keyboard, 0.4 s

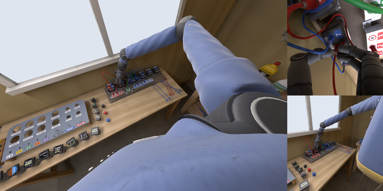R -270 767 689, -37 92 14, -2 15 -99, 15, tips 0 -20 159, 15 17 160, -15 18 160. Base. Head -24 57. Camera 868, 0 84 55, 100 0 0

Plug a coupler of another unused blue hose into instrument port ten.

> d44 r68 s50 i1 l1 z2 thumb 0 2 0 index 0 -1 -1
